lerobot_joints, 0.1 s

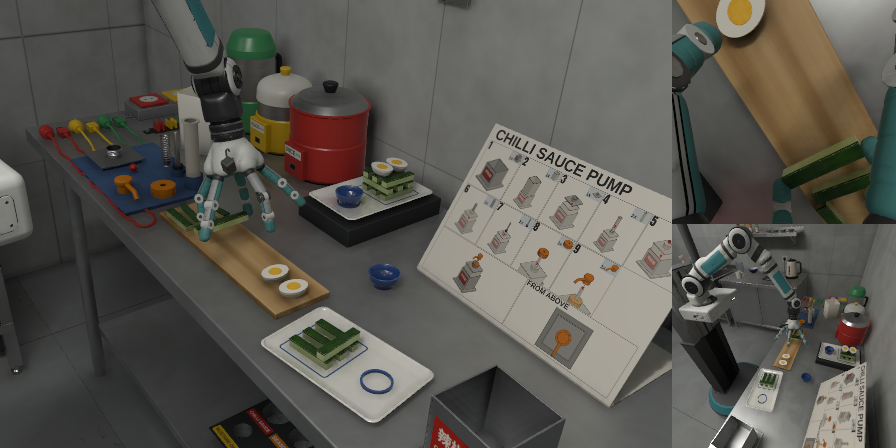R joints -14 52 97 -27 40 -51, 587 53 84, -2 -30 -95, 6 95 -30, 136, tips 0 -77 148, 103 -33 138, 46 60 147, -46 60 147, -105 -34 136. Torso joints 815. Camera -75 -787 672, 64 60 -48, 70 -71 5
{"j1.pos": -13.5, "j2.pos": 51.7, "j3.pos": 97.0, "j4.pos": -27.1, "j5.pos": 39.7, "j6.pos": -50.6, "grip.pos": 86, "thumb_x.pos": 0.0, "thumb_y.pos": -76.6, "thumb_z.pos": 148.0, "index_x.pos": 102.5, "index_y.pos": -33.3, "index_z.pos": 137.9, "middle_x.pos": 45.7, "middle_y.pos": 59.8, "middle_z.pos": 146.9, "ring_x.pos": -46.2, "ring_y.pos": 59.7, "ring_z.pos": 146.9, "little_x.pos": -104.5, "little_y.pos": -33.7, "little_z.pos": 136.2, "t1.pos": 815.4}

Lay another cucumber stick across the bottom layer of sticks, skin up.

{"j1.pos": -8.7, "j2.pos": 48.5, "j3.pos": 101.7, "j4.pos": -29.6, "j5.pos": 37.3, "j6.pos": -53.3, "grip.pos": 84, "thumb_x.pos": 0.0, "thumb_y.pos": -76.7, "thumb_z.pos": 147.9, "index_x.pos": 101.5, "index_y.pos": -33.3, "index_z.pos": 137.9, "middle_x.pos": 42.6, "middle_y.pos": 59.5, "middle_z.pos": 147.7, "ring_x.pos": -43.4, "ring_y.pos": 58.8, "ring_z.pos": 147.2, "little_x.pos": -99.5, "little_y.pos": -32.7, "little_z.pos": 140.2, "t1.pos": 815.4}
